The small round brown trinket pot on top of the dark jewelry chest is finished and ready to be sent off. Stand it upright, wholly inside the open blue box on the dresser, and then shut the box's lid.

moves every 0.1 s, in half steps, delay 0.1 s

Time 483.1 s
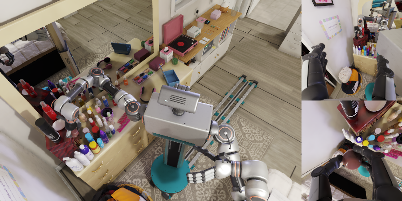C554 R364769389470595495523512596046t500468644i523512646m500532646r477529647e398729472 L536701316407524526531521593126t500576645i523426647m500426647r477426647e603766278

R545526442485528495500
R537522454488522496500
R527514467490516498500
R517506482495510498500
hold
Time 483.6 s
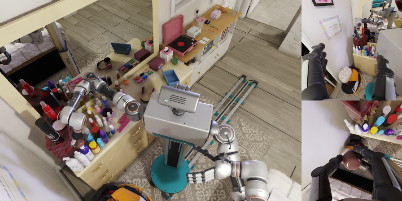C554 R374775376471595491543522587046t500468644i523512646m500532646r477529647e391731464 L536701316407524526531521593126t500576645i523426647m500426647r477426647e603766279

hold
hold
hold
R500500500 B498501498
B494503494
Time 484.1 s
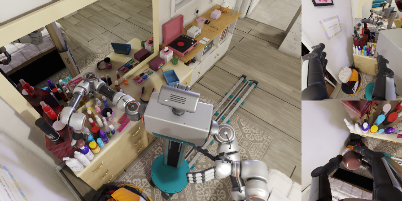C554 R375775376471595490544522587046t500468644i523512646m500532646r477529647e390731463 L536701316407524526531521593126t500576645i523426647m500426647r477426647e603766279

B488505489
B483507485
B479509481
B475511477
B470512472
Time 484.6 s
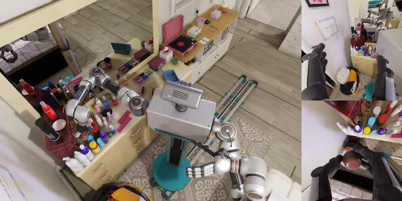C554 R379775391471595492549522584046t500468644i523512646m500532646r477529647e398731476 L537701322408524531536521591126t500576645i523426647m500426647r477426647e603766281

B465513469
B461515465
B456515462
B451514459
B446514456
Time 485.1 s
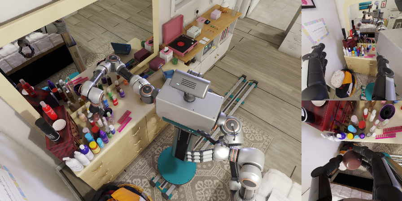C554 R394775428470595496559522577046t500468644i523512646m500532646r477529647e422731508 L541701339413524543548520585126t500576645i523426647m500426647r477426647e601766290

B442514453
B439512451
B436510450
B432508448
Ri500498500m500490498r500489497 B429506446
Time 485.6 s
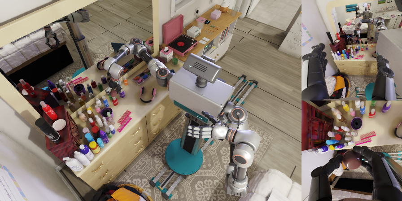C554 R420775482470595501573522565046t500468644i523512646m500532646r477529647e462731554 L548701368422524558563520575126t500576645i523426647m500426647r477426647e598766307

B428503445
B427500445
Rt500510498i500499500m500493499r500491498 B427497445
B427493445
B429491445
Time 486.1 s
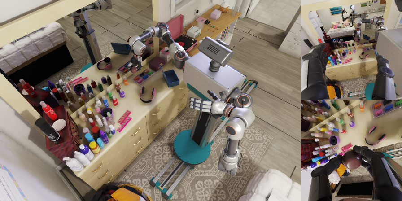C554 R461774550471595508586522547046t500468644i523513647m500532646r477529647e524731614 L560701409438524574578521559126t500576645i523426647m500426647r477426647e595766341

B430488446
B433485447
B436484449
B439482451
B443480453
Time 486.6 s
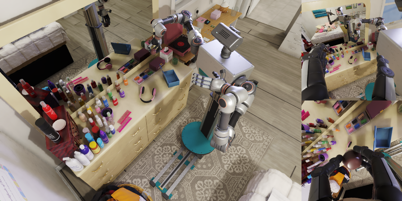C554 R503775605473595514593522529046t500468644i523513647m500532646r477529647e577731655 L572701448454524585588521542126t500576645i523426647m500426647r477426647e592766373

B448479455
B452479458
B456480461
B461480465
B467481468
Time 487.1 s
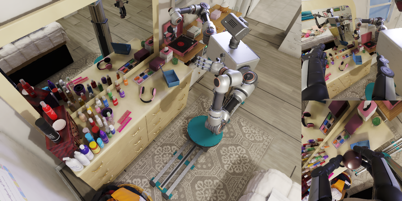C554 R538775645476595518597522514046t500468644i523513647m500532646r477529647e619731682 L582701479468524591594521528126t500576645i523426647m500426647r477426647e590766402

B471483472
B475486475
B480487479
B485489484
B489493489
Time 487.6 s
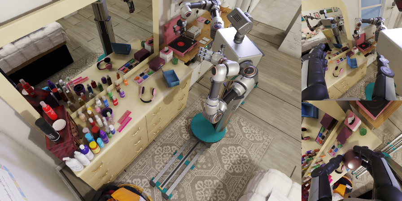C554 R559775665477595520597522505046t500468644i523513647m500532646r477529647e642731696 L588701496476524594596521519126t500576645i523426647m500426647r477426647e589766418

B493495493
hold
hold
hold
hold
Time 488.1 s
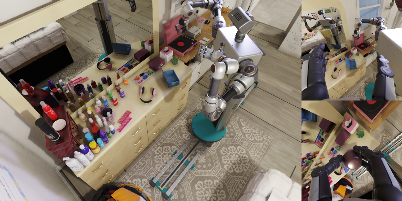C554 R562775668478595520597522504046t500468644i523513647m500532646r477529647e646731697 L588701498477524594596521518126t500576645i523426647m500426647r477426647e589766421

hold
hold
hold
hold
hold
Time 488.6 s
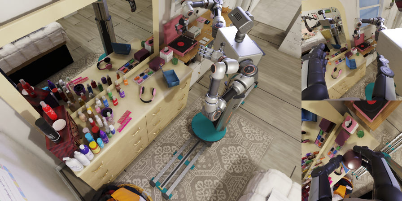C554 R562775668478595520597522504046t500468644i523513647m500532646r477529647e646731697 L588701498477524594596521518126t500576645i523426647m500426647r477426647e589766421

R497510488498506501500
R496524480496514500500
R494538470491522499500
R492548460487526501500t500511498
R491554452487530501500t500513497i500498499m500491498r500490497
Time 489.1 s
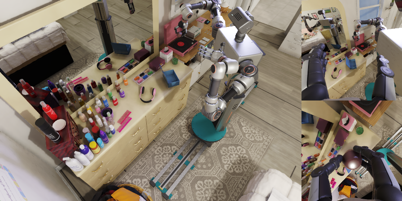C554 R560782661480596518597522488046t500468644i523513647m500532646r477529647e640731698 L588701498477524594596521518126t500576645i523426647m500426647r477426647e589766421

R490558450487534499500t500514497i500497499r500489497
R489560448485534500500t500515497m500490498
R492560449485534500500
R492558449486534502500
R492560449486534502500
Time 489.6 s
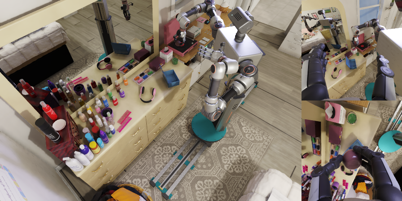C554 R558799647485598511587518455046t500468645i523512646m500532646r477529646e626733698 L588701498477524594596521518126t500576645i523426647m500426647r477426647e589766421

R492560449485532500500
R490562450487532499500
R488568451487534499500
R486574451487534499500
R485580452486534497500
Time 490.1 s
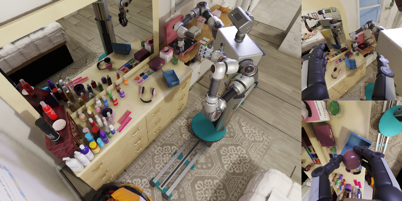C554 R555818633488599503568510428046t500468645i523512646m500532646r477529646e611739696 L588701498477524594596521518126t500576645i523426647m500426647r477426647e589766421

R485586454486534497500
R482592457487532495500
R480594463489530494500
R480596467489526494500e445538473
R480596472489524494500
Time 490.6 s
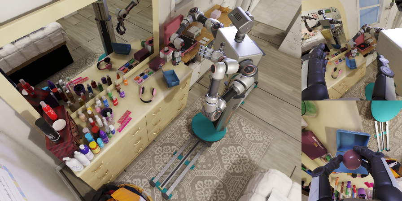C554 R550843622493600494545498411046t500468645i523512646m500532646r477529646e594750689 L588701498477524594596521518126t500576645i523426647m500426647r477426647e589766421

R480590478491522493500
R483582481492518492500
R488562486494514496500
R490542491497508497500
R495522498497504499500
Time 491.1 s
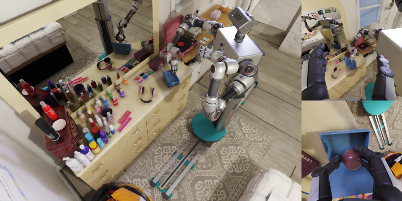C554 R546862617498599489530490405046t500468645i523512646m500532646r477529646e586759683 L588701498477524594596521518126t500576645i523426647m500426647r477426647e589766421

R499506498t500512497i500499499m500492498r500490497
R500500500t500510498m500492499
Rm500493499r500491498
hold
Ri500499500
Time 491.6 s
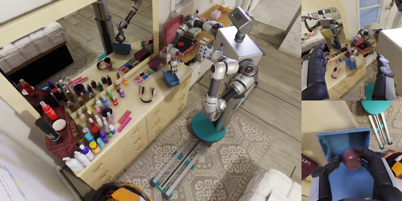C554 R546864617498599488529489405046t500468645i523513646m500532646r477529646e585761682 L588701498477524594596521518126t500576645i523426647m500426647r477426647e589766421

R500502500
R499516503
R499532503
R496550506
R492566508
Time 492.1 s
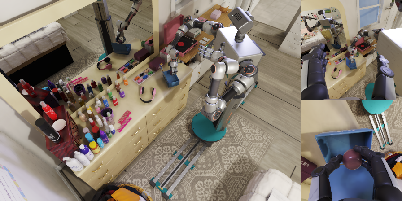C554 R545870618498599488529489405046t500468645i523513646m500532646r477529646e584764680 L588701498477524594596521518126t500576645i523426647m500426647r477426647e589766421

R495574509m500492499e483534475
R495574509t500512497i500498499m500491498r500490497e483532475
R494562507501502502500t500514497i500497499m500490498r500489497
R498548505t500515496r500488497
R500536504
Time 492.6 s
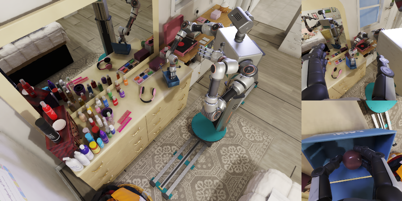C554 R544889619498599488528489405046t500468645i523512646m500532646r477529646e581773674 L588701498477524594596521518126t500576645i523426647m500426647r477426647e589766421

R501528502
R500522500t500512498i500499500m500491499r500490498
R500518500t500507498i500500501m500495499r500493498
Rt500502500i500499500m500498500r500498500
R500502500t500499500i500500499m500501500r500501500
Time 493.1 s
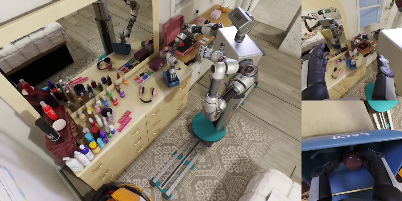C554 R544894620498599488528490405047t500468645i523513647m500532646r477529646e580776672 L588701498477524594596521518126t500576645i523426647m500426647r477426647e589766421

Rt500499500i500502500
Rt500499500i500503500m500502500r500502500
Rt500498500i500504500m500503500r500502500
Rt500495500i500509500m500506500r500506500
Rt500488500i500516500m500511500r500513500
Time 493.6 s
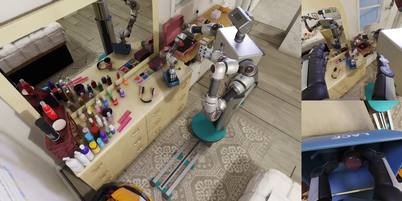C554 R544894620498599488529490405053t500465645i523516646m500535646r477533646e580776672 L588701498477524594596521518126t500576645i523426647m500426647r477426647e589766421

Ri500521501
Rt500494500i500521500m500505500r500506500
Rm500501500
Rm500498500
hold
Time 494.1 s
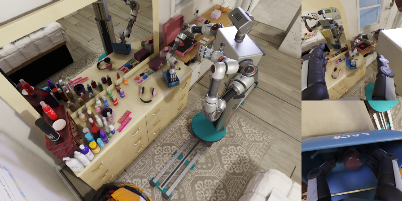C554 R544894620498599489529490405070t500456645i523540647m500544646r477542647e580776672 L588701498477524594596521518126t500576645i523426647m500426647r477426647e589766421

hold
R499480498
R499458498499498498500t500503500i500497500m500497500r500497500
R499434498501496497500t500508500i500491500m500492500r500492500
R500420500504492498500t500512500i500488500m500488500r500488500
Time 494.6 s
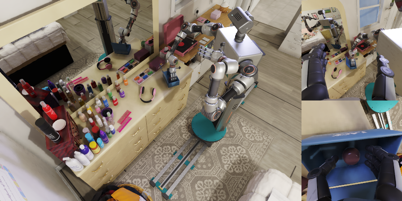C554 R544888620498599488529489405066t500457645i523541646m500541646r477541647e581774673 L588701498477524594596521518126t500576645i523426647m500426647r477426647e589766421

R499426498506480500500t500512500i500488500m500488500r500488500
R501440497507468497500t500512500i500489500m500488500r500488500
R502450495509464496500t500502500i500499500m500499500r500499500
R500456496509464496500t500508498i500496499m500496499r500496499
R501458497510464498500t500504500i500497500m500497500r500497500
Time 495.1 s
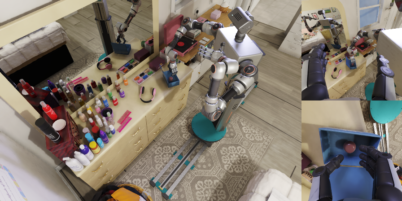C554 R544870619501600495552495414040t500470645i523527646m500528647r477528647e581765678 L588701498477524594596521518126t500576645i523426647m500426647r477426647e589766421

R501460497510464498500t500505499i500497500m500497500r500497500e486478497
R503460497509466496500t500509498i500495499m500495499r500495499
R502458495509464496500t500501500i500501500m500500501r500500501
R500458496510464498500t500505499i500497500m500497500r500497500
R500460496510464498500t500497502i500501501m500500501r500500501
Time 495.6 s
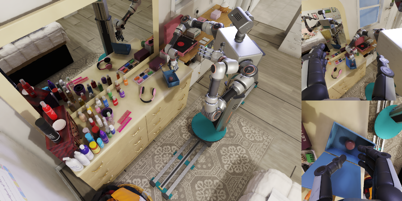C554 R545859618504600504577500437029t500477644i523524646m500524646r477524646e579759678 L588701498477524594596521518126t500576645i523426647m500426647r477426647e589766421

R497462493510466498500t500498501
R490464491512466497500t500497501m500501500
R484468487511464495500
R476472484509464496500
R470476480510464498500
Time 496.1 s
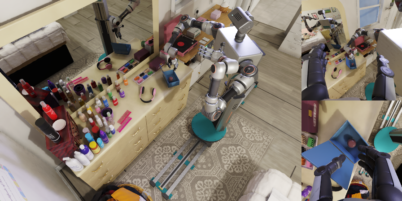C554 R542849616503599515594503467031t500475645i523524647m500524647r477524647e575756675 L588701498477524594596521518126t500576645i523426647m500426647r477426647e589766421

R465476478510464498500
R462478477510466498500
R461480475510466498500
R461480475510464498500e464484465
R460480476508464499500e466482464
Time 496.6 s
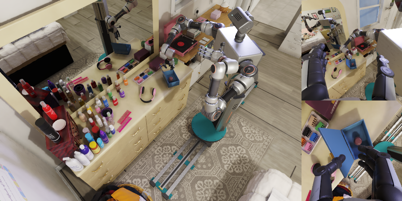C554 R531842609497597525600502504032t500475645i523524647m500524647r477524647e564754665 L588701498477524594596521518126t500576645i523426647m500426647r477426647e589766421

R456486477508468499500e470492465
R455496480508470499500
R462502486506476500500
R470504491504484500500
R482504494
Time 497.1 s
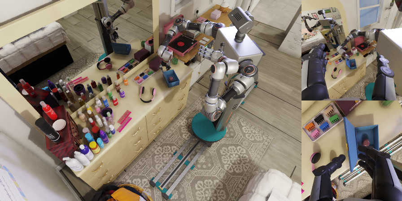C554 R521841605492595529596500527032t500475645i523524647m500524647r477524647e558753658 L588701498477524594596521518126t500576645i523426647m500426647r477426647e589766421

R493502499
hold
hold
hold
hold
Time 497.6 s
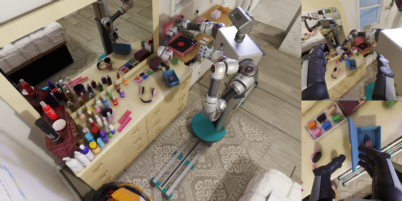C554 R519841605491595530596500529032t500475645i523524647m500524647r477524647e557753657 L588701498477524594596521518126t500576645i523426647m500426647r477426647e589766421

R496514506500498500500
R495528513
R493542520
R495548526
R515534526497500503500
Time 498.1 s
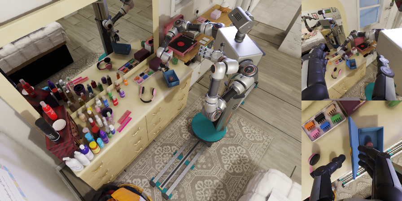C554 R518849609491595530596499529032t500475645i523524647m500524647r477524647e558757657 L588701498477524594596521518126t500576645i523426647m500426647r477426647e589766421

R539518525493500509500
R553506524488498513500
R561502522486498514500t500497500i500503500m500503500r500503500
R561506522485498517500t500490500i500508500m500508500r500508500
R559514521483498516500t500483500i500514500m500513500r500514500
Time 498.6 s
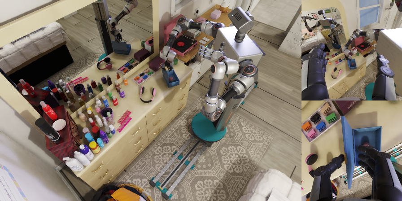C554 R530852614481596521595512530034t500473645i523525647m500525647r477525647e567756668 L588701498477524594596521518126t500576645i523426647m500426647r477426647e589766421

R559526521481498512500t500484500i500513500m500512500r500513500
R558534519480498510500t500491500e552496541
R553544519482496509500t500497500i500504500
R545550516483496507500m500502500
R538554514484496504500t500501500
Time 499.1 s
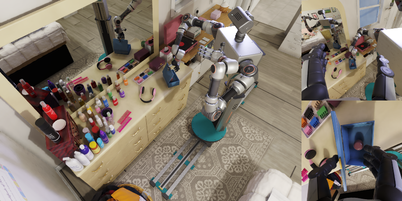C554 R545861619470595504592528529062t500458645i523539647m500538647r477539647e581756680 L588701498477524594596521518126t500576645i523426647m500426647r477426647e589766421

R531554513486496503500
R522552511488496503500
R516548507490498502500
R510538504492498501500
R505528502494498500500
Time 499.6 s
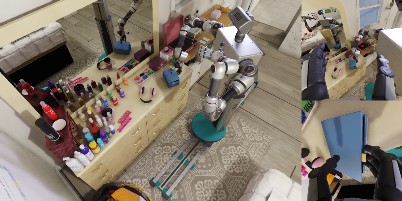C554 R551876621467594492590534528062t500459645i523539647m500539647r477539647e587761683 L588701498477524594596521518126t500576645i523426647m500426647r477426647e589766421

R503518501
R500512500
R498508501
R500508500499500498500
R500506500
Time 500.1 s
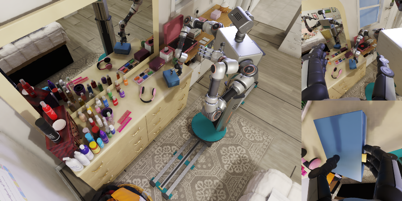C554 R552879621467594490590534528063t500459645i523539647m500539647r477539647e586763682 L588701498477524594596521518126t500576645i523426647m500426647r477426647e589766421

R500504500
R500504500
R500504500
R500504500
hold
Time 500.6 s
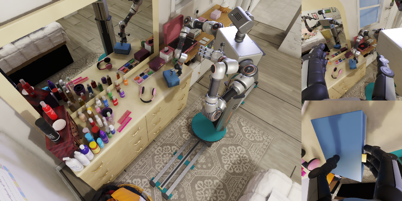C554 R552880622468594490590534528063t500459645i523539647m500539647r477539647e586764681 L588701498477524594596521518126t500576645i523426647m500426647r477426647e589766421

R500502500m500499500
R500504500
Re492498497
R500502500
R497502499
